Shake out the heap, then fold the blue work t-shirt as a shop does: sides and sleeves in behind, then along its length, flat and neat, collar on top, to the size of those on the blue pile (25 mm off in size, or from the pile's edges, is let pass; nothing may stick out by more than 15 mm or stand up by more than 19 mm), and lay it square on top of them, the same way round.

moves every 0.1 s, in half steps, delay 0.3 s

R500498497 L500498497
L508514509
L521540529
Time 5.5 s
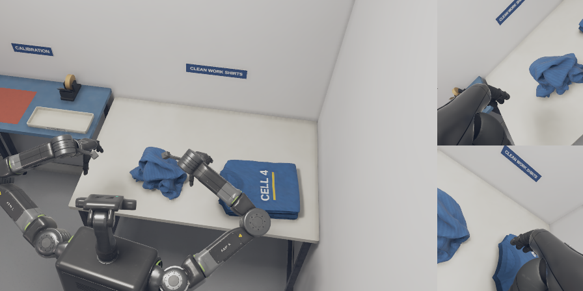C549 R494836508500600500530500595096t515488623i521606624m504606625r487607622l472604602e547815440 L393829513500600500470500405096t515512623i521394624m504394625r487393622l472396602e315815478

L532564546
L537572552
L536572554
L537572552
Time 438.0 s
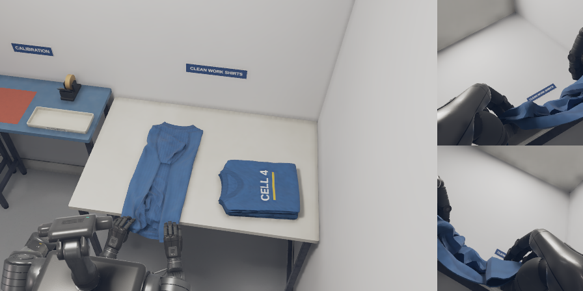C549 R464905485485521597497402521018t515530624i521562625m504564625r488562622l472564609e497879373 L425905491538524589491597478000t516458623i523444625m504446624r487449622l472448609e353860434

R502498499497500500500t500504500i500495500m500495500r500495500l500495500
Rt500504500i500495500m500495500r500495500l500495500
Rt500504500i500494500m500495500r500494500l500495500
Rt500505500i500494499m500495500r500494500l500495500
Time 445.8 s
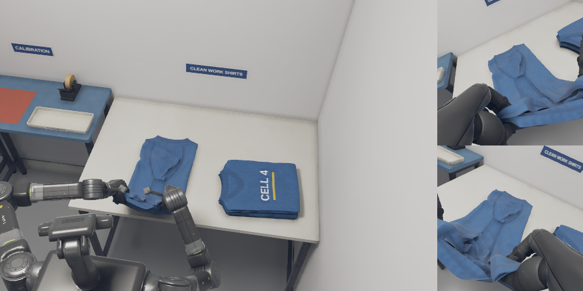C549 R463859484471596496512507599000t515536626i521551626m506551627r487548622l473549609e505864412 L424859488526596490487493401000t514456622i524445626m504446625r487451622l472449609e330809453

R503498497
hold
hold
R500498497
hold
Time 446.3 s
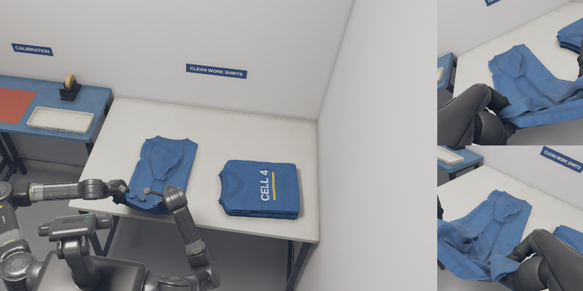C549 R464859484471596497512507599000t515536626i521551626m506551627r487548622l473549609e505864412 L424859488526596490487494401000t514456622i524445626m504446625r487451622l472449609e330809453

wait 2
B505500500
B513500500
B523500500
B533500500
B542500500
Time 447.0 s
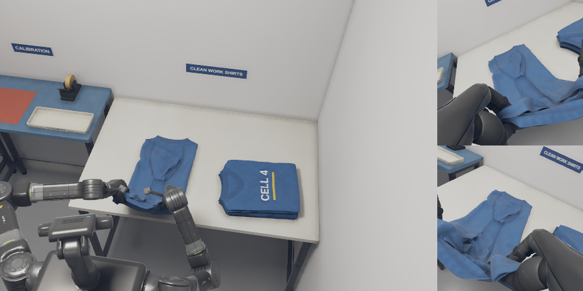C549 R464859484471596497512507599000t515536626i521551626m506551627r487548622l473549609e506864412 L424859488526596491487494401000t514456622i524445626m504446625r487451622l472449609e330809453

B549500500
B555500500
B560500500
B562500500
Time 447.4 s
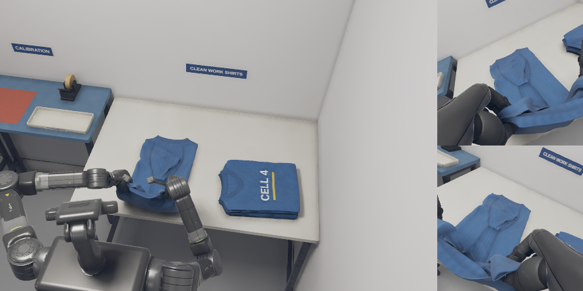C549 R466859499471596497512507599000t515536626i521551626m506551627r487548622l473549609e507864425 L426859503526596491487494401000t514456622i524445626m504446625r487451622l472449609e332809465

B564500500
B565500500
B563500500
L502498499 B558500500
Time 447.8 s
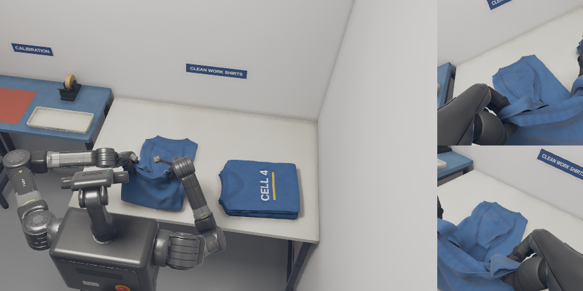C549 R469859523471596497512507599000t515536626i521551626m506551627r487548622l473549609e510864448 L430859527526596490487494401000t514456622i524445626m504446625r487451622l472449609e335809489

B553500500
B548500500
B540500500
B533500500
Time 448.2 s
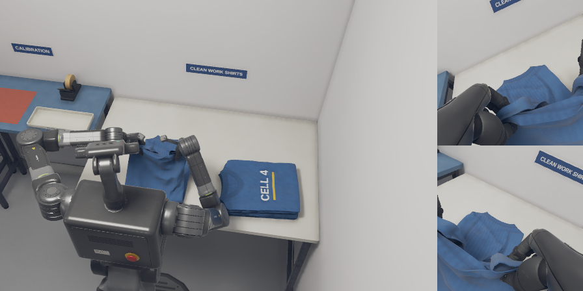C549 R472859546471596496512507599000t515536626i521551626m506551627r487548622l473549609e514864473 L433859550526596490487493401000t514456622i524445626m504446625r487451622l472449609e338809514

B523500500
B513500500
hold
hold
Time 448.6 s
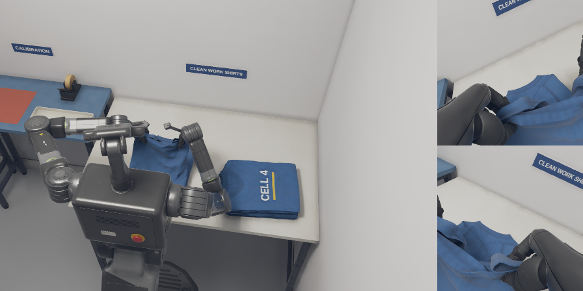C549 R474859564471596497512507599000t515536626i521551626m506551627r487548622l473549609e516864490 L435859568526596490487493401000t514456622i524445626m504446625r487451622l472449609e341809531

hold
hold
hold
hold
